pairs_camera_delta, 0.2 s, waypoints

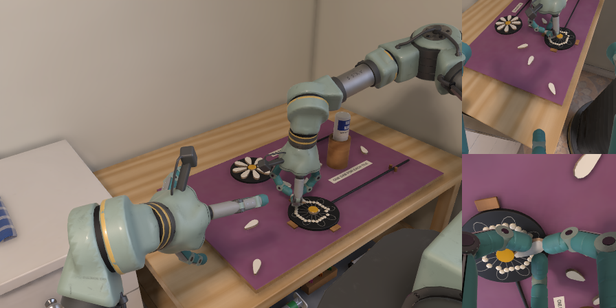R 144 98 960, -3 82 57, 6 -56 82, 14, tips 0 -17 133, 11 6 132, -13 8 133. L -28 88 655, 43 0 90, 88 -23 -42, 142, tips 0 82 147, 71 -41 147, -71 -41 147. Base. Camera 1430, -3 -85 -52

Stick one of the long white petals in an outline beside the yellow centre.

R: position x=+6 y=+8 z=+0 rotation rx=-3.1 ry=+0.5 rz=-4.3 grip=-14 thumb thumb_x=+0 thumb_y=+5 thumb_z=-3 index index_x=-1 index_y=-1 index_z=+0 middle middle_x=+4 middle_y=-7 middle_z=-4 | L: position x=+0 y=+0 z=+0 | base forward=+0 left=+0 turn_left=+0.0
